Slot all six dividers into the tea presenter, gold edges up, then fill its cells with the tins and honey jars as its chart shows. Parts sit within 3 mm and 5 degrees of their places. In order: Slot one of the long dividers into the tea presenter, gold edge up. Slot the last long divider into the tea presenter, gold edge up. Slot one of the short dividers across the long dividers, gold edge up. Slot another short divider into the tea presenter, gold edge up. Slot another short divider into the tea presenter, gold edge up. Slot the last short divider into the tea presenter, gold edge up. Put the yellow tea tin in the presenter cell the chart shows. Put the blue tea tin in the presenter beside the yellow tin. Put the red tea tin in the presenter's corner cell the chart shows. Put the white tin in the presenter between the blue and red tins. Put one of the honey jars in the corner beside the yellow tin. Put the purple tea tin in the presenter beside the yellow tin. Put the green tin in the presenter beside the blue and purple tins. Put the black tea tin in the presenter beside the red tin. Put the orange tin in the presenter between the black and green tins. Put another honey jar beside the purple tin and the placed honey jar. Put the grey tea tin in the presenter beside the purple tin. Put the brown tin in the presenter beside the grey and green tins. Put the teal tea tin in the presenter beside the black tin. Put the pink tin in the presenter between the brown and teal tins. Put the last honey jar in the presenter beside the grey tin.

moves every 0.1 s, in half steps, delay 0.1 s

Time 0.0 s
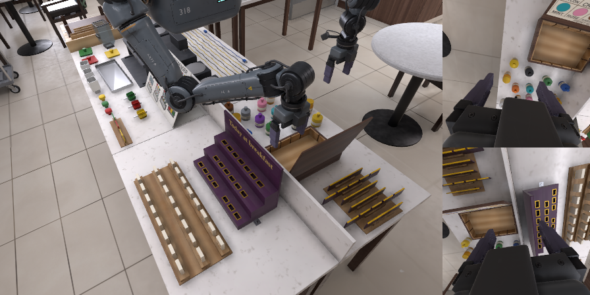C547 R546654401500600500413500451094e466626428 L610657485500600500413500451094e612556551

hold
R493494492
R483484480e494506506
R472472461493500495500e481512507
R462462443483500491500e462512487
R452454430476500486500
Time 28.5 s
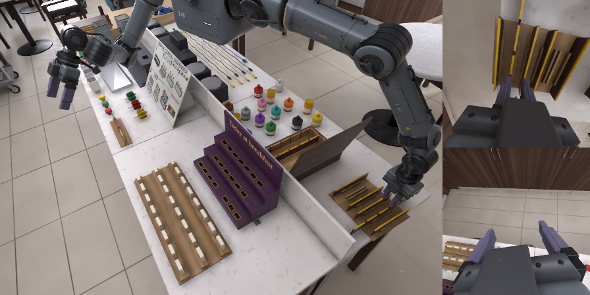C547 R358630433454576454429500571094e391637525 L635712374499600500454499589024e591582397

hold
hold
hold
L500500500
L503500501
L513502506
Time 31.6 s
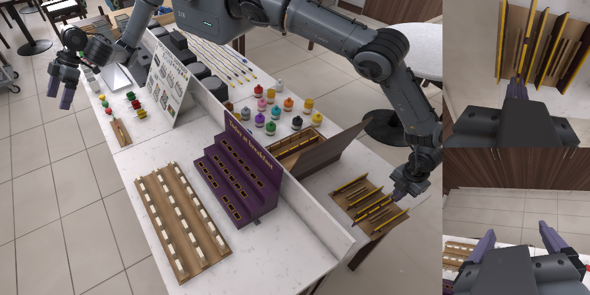C547 R358630433454576454429500570094e392637525 L641706378500600500455500589003e592579397

L453410543
L450412545501498502500e461400469
L451414547e462408478
L451414547
L451414547
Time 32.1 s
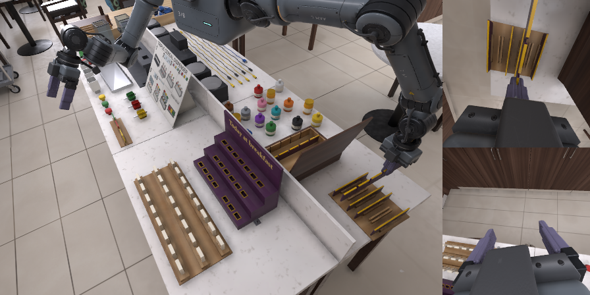C547 R358630433454576454429500570094e392637525 L627682390500600500454500589003e580553388

L448416546
L449416548
L449416548500498500500
L448416549
L448420549e440446500
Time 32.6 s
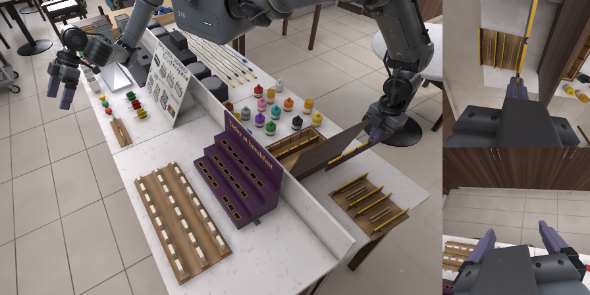C547 R358630433454576454429500571094e392637525 L614661402501600499453501588003e568536386

L445432553e444456500
L442450559e457466502
L444480558501500502500e478482501
L448516554e502504499
L450548545e524526493
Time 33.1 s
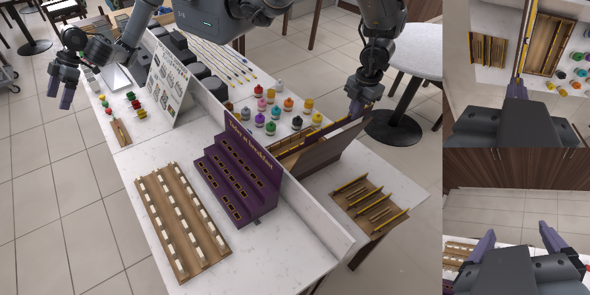C547 R358630433454576454429500571094e391637525 L599648417500600500453500588003e556525387

L451576540
L456590535500502500500
L457596530
L461596528
L460598526500502500500
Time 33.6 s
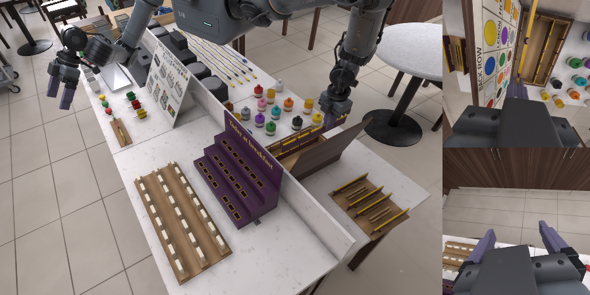C547 R358630433454576454429500570094e391638525 L586671427500600500453500589003e569538386

L462598527
L462598527
L467596524
L477596520502502499500
L486584515
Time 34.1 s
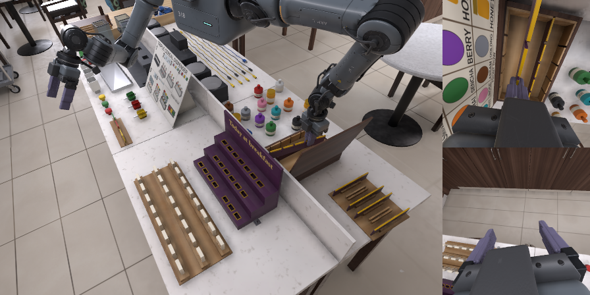C547 R358630433455576454429500570094e391637525 L577698433498600499454500589004e585563391

L493560508502498496500
L499536503502496496500
hold
hold
hold
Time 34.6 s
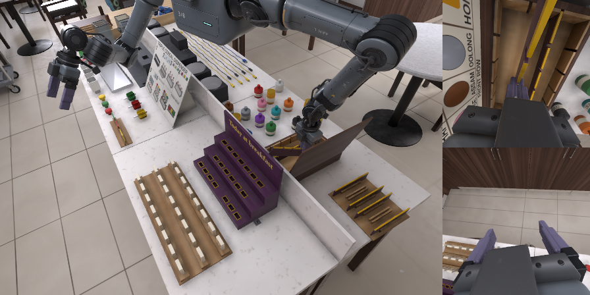C547 R358630433454576454429500570094e391638525 L575710435498600500453500588003e590576395

L506498503
L516494507501498495500
L530488515503500494500
L540484521503500494500
L544482523506500490500
L544480523509500483500
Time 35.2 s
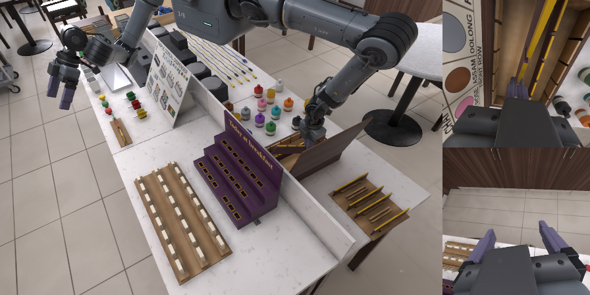C547 R358630433454576454429500570094e391638525 L581707438503600502453500588003e590574395

L534482519513500479500
L521486513515500475500
L511492507516500472500
L504500502515500470500
L500508500513500471500
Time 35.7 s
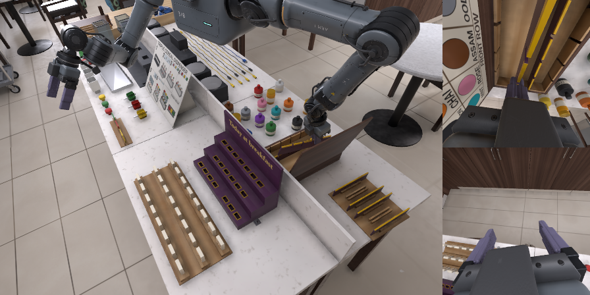C547 R358630433454576454429500571094e391638525 L589703442523596513453499588003e588571393

L498514497513500474500
L495518496510500481500
L496518498506500487500
L499514498504500491500
L499512498503500494500
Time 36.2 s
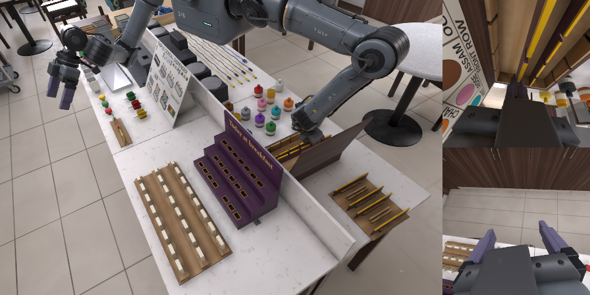C547 R358630433454576454429500570094e391637525 L588707442543587523452500588003e589584395

L499508498
L498506501
hold
hold
hold
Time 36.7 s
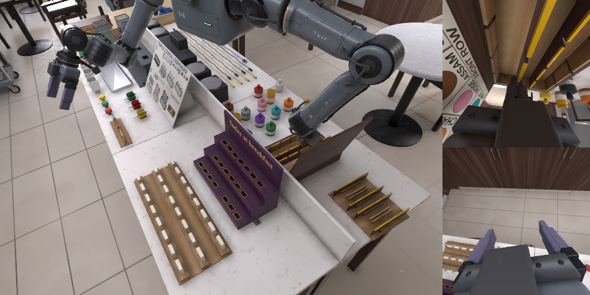C547 R358630433454576454429500570094e391638525 L588709442545586524452500588003e589586396

L502500499
L502504499
L500506500
L498508501
L500508500
L500506500
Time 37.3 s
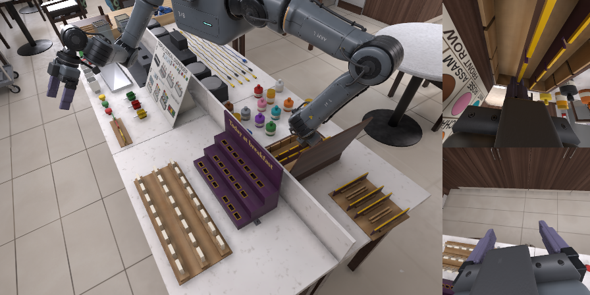C547 R358630433454576454429500570094e391638525 L588711442545586524452500588003e589587396

L500504500
hold
hold
hold
L500514500
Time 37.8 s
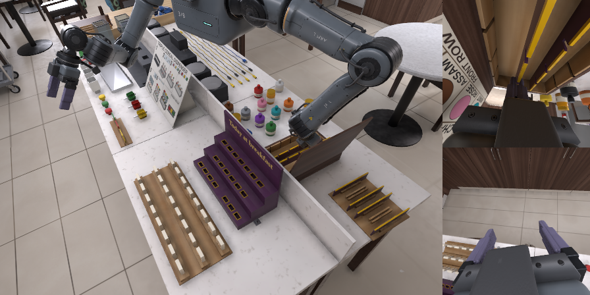C547 R358630433454576454429500570094e391638525 L588711442545586524452500588003e589588397

L500528500
L498534501
L500532500
L500526500
L500518500
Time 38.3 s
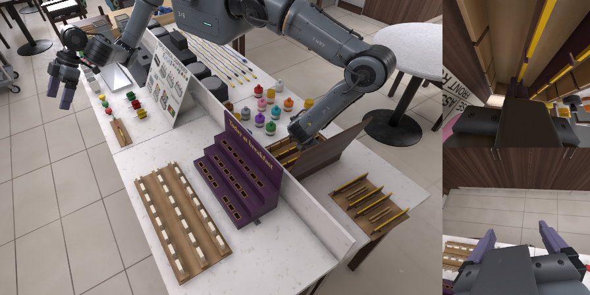C547 R358630433454576454429500570094e391638525 L588719442545586524452500588003e589595399

hold
L500502500
hold
hold
L500502500501500502521
hold
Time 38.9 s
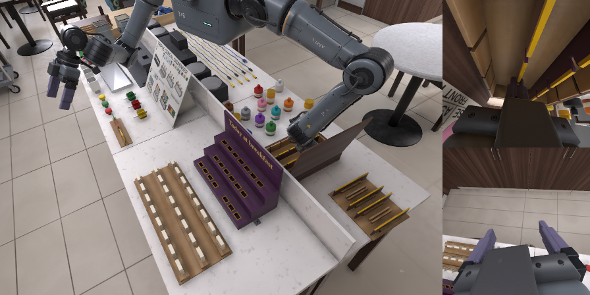C547 R358630433454576454429500570094e391638525 L588720442545586525452500588003e589596399

L500502500498500501500
hold
L501500502
hold
L500490500
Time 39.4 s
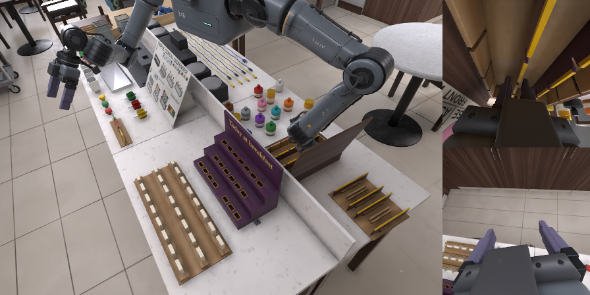C547 R358630433454576454429500570094e391638525 L588721442544586524452500588024e589596400

L500472500
L511454503
L526442508
L548442518499502503500
L569452527496502509500
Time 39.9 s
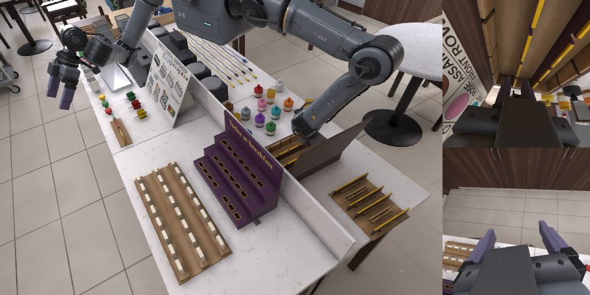C547 R358630433454576454429500570094e391638525 L592710443544586524453500588024e589587397

L585460531494500513500
L590466531492500514500
L591468528492502514500
L593470524493502516500
L595474512493500516500
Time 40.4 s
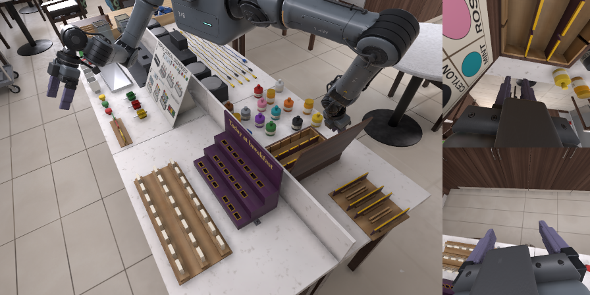C547 R358630433454576454429500570094e391638525 L616700452534592518454500589024e589573394

L593478492491500517500
L587484470491500517500
L581488448490500515500
L566498427490500515500
L546512413492500514500
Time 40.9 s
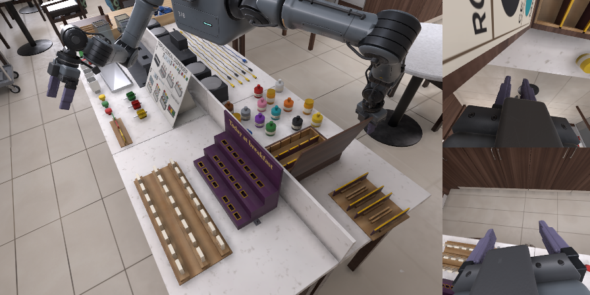C547 R358630433455576454429500570094e391638525 L641695442519598510454500589024e592574397

L521524405492500514500
L497532400492500514500
L474534404493500516500
L453534412492500514500
L435534424493500511500
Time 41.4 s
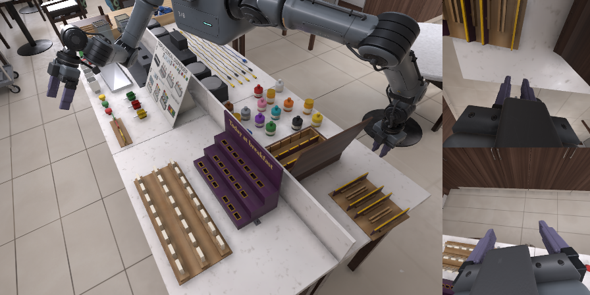C547 R358630433454576454429500570094e391638525 L639703417505600503454500589024e591575397

L422532434494500510500
L418530446497500506500
L419530457
L432530468
L454528481
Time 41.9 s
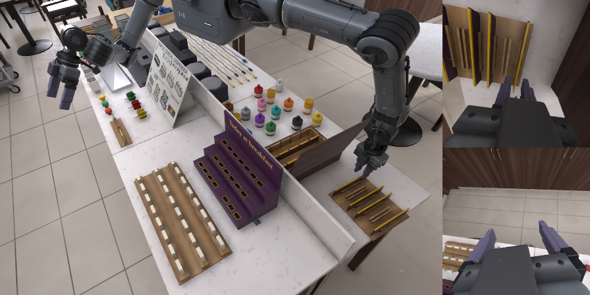C547 R358630433454576454429500571094e391637525 L618711402500600500454500589024e589572394

L474520492
hold
hold
L502500499
hold
L500506500
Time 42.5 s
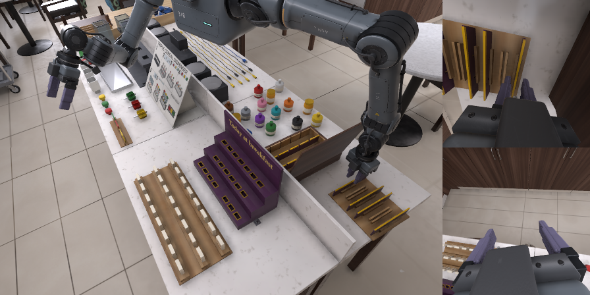C547 R358630433454576454429500570094e391638525 L615714401500600500454500589024e589573394

L500516500
L500526500
L500530500
L500528500
L500522500
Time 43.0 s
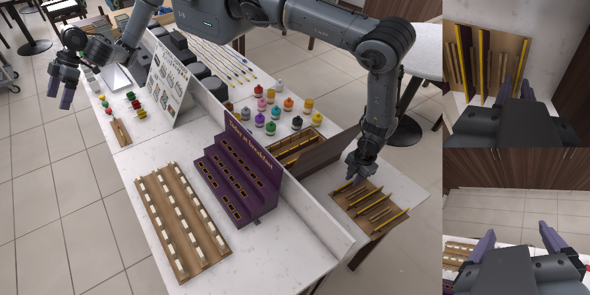C547 R358630433454576454429500570094e391638525 L615720401500600500454500589024e591579396

L500514500
hold
hold
hold
L500500500500502500476
hold
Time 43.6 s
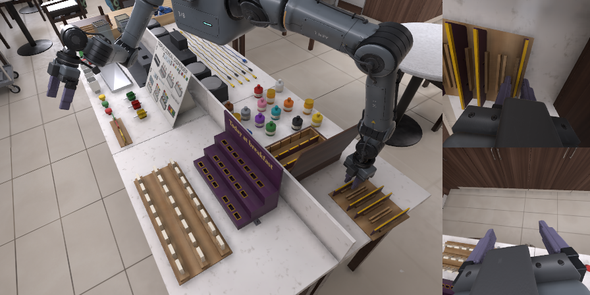C547 R358630433454576454429500570094e391638525 L615722401500600500455500589024e591581397

hold
hold
hold
hold
L500490500
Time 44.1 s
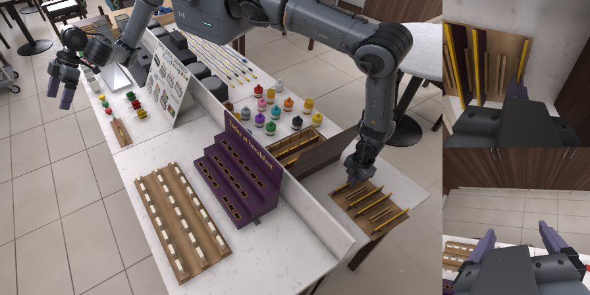C547 R358630433454576454429500570094e391638525 L615722401500600500455500589003e591581397

L502470499
L511448503500496500500
L526430508500490500500
L542430520501484502500
L559444533501480502500
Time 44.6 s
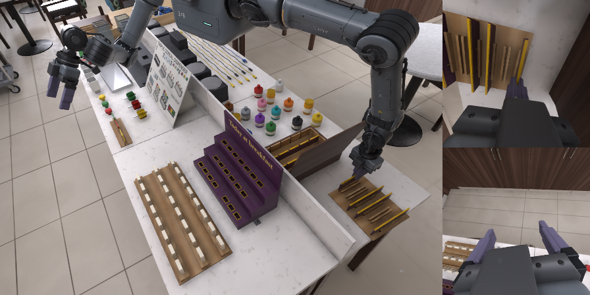C547 R358630433454576454429500570094e391638525 L620708403500600500449500586003e588571393

L573466545498474501500
L581484555498468501500
L577488564500466500500
L561482573500468500500
L537472583500468500500
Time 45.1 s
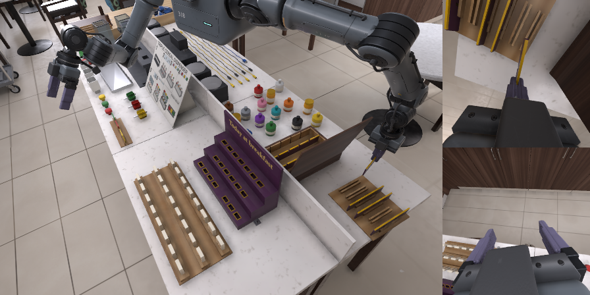C547 R358630433455576454429500570094e391638525 L640701419500600500427500568003e593577399

L510466592500466500500
L490466598500466500500
L478470601500468500500
L469478601500468500500
L461486599500468500500
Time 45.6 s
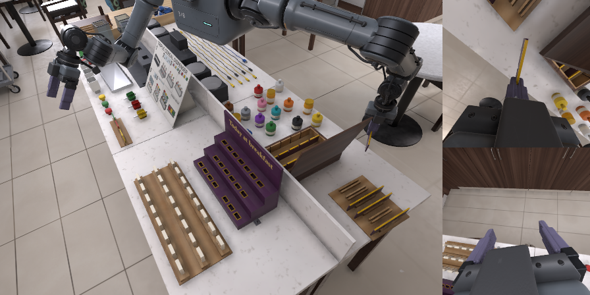C547 R358630433454576454429500570094e391638525 L638694443500600500410500544003e595579402

L449490588500472500500
L435494568500474500500
L422498536501472502500
L410504504501472502500
L402508479500474500500
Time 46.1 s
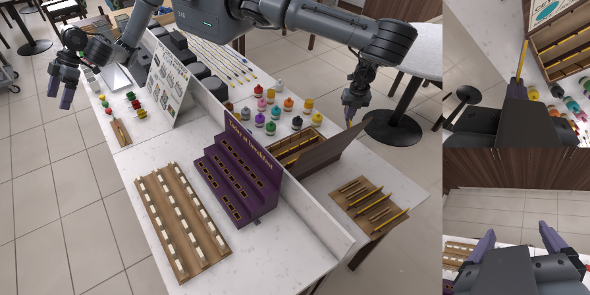C547 R358630433454576454429500570094e391638525 L618692460500600500401500515003e597580404

L399510466500474500500
L401510461501472502500
L400510459501472502500
L400510459500474500500
L401512458500474500500
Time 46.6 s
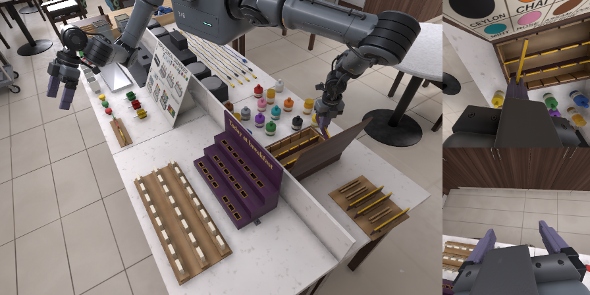C547 R358630433454576454429500571094e391637525 L593694451500600500400500492003e592574397

L400512456501474502500
L400512456501474502500
L404514454500472500500
L406518453500472500500
L417526453500476500500
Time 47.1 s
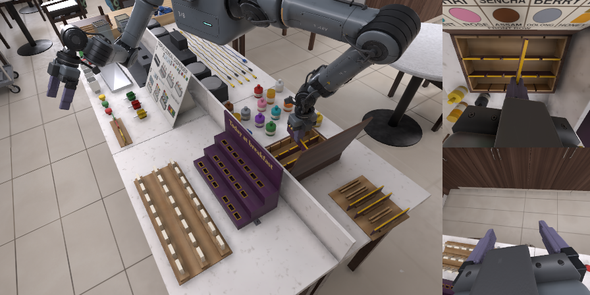C547 R358630433454576454429500571094e391637525 L563699437500600500407500464003e587570392

L436538461500482500500
L460544475502486499500
L481544488502490499500
L494532497500494500500
L498514501
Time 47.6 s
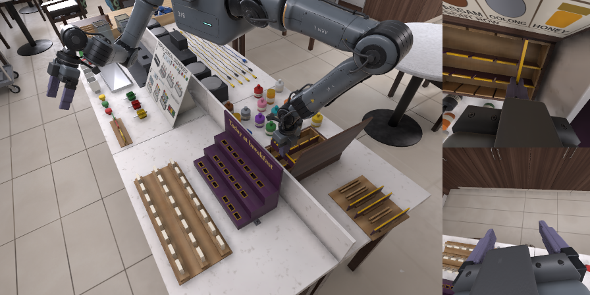C547 R358630433454576454429500570094e391637525 L553709431500600500412500453003e589579394

hold
hold
hold
L500504500
L500506500
L500506500
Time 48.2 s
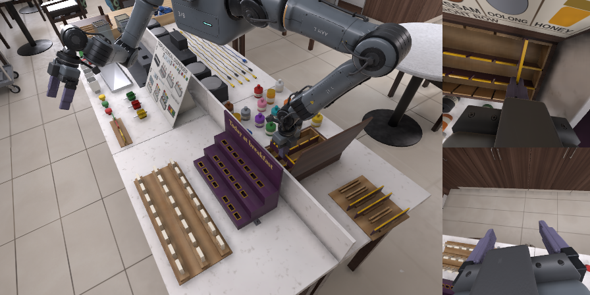C547 R358630433454576454429500570094e391638525 L553710431500600500412500453003e589580395

L500508500
L500508500
L500508500
hold
hold
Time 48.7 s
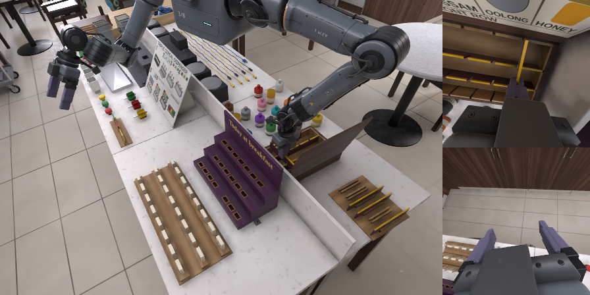C547 R358630433454576454429500570094e391638525 L553711431500600499412500453003e590582396

hold
L500486500
L500472500
L502478499501502502500
L501494502500504500500
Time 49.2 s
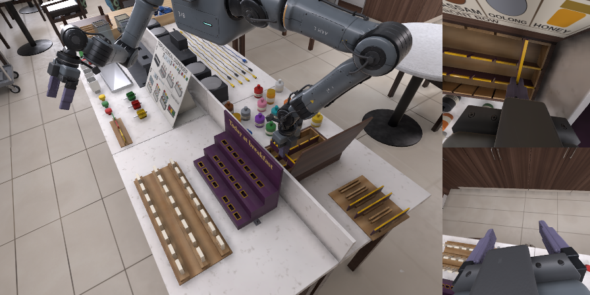C547 R358630433454576454429500570094e391638525 L553708431499600500411500453003e589578394

L501506502
L500510500
L500508500500498500500
L500506500500496500500
L499504498500496500500
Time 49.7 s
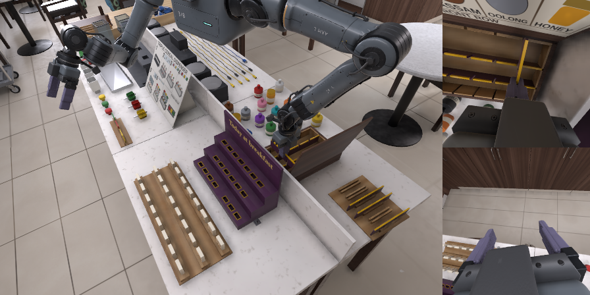C547 R358630433454576454429500570094e391638525 L554709431500600500411500454003e589579395

hold
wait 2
L501502502
L501504502
L500506500
L500508500
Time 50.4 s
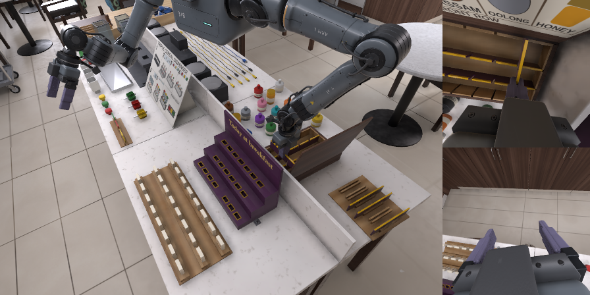C547 R358630433454576454429500570094e391638525 L553710431500600500412500453003e589580395

L500508500
L500506500
L500504500
hold
hold
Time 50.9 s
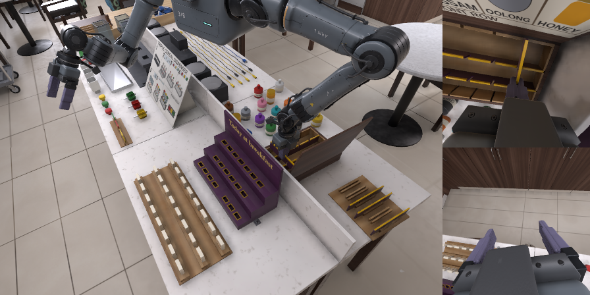C547 R358630433454576454429500570094e391638525 L553712431500600500412500452003e590582396

hold
L500514500
L500528500
L498534501
L500532500
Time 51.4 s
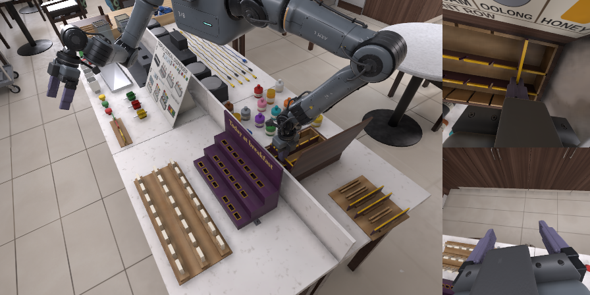C547 R358630433454576454429500570094e391638525 L553717431500600500412500452003e590586397

L500526500
L500518500
hold
hold
hold
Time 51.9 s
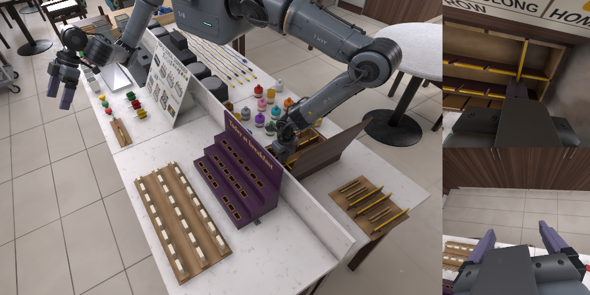C547 R358630433454576454429500570094e391637525 L553721431500600500412500453003e590590399

L501502502500500500521
hold
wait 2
L500500500
hold
L500496500
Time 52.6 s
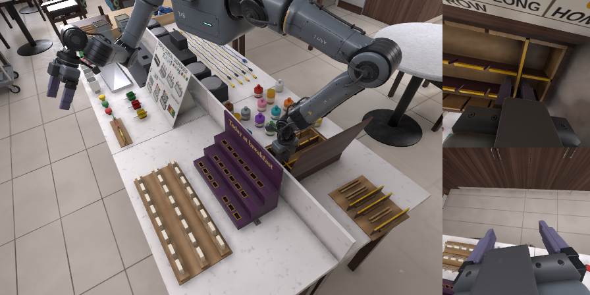C547 R358630433454576454429500570094e391638525 L553721431500600500412500453024e590590399

L500480500
L504460500
L517444502500506500500
L534434506500512500500
L559434510500518500500
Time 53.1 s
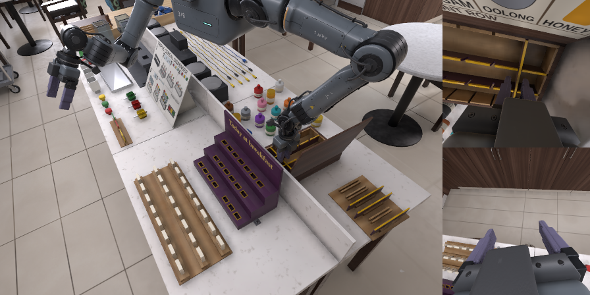C547 R358630433454576454429500570094e391638525 L556711432500600500411500455024e589578395

L581442513500524500500
L592450516500528500500
L593452517500530500500
L593454517498530501500
L595454516498530501500
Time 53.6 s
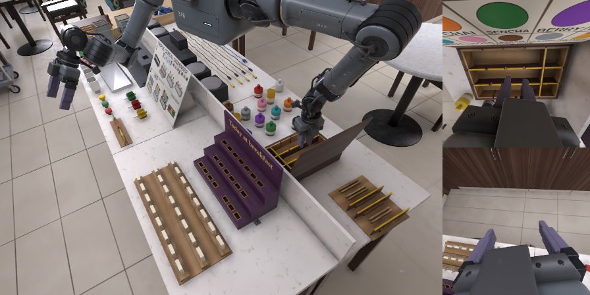C547 R358630433454576454429500570094e391638525 L576697435500600501403500476024e586566391

L598454517500530500500
L595456516500530500500
L595456516500530500500
L596456514500530500500
L597456508500532500500
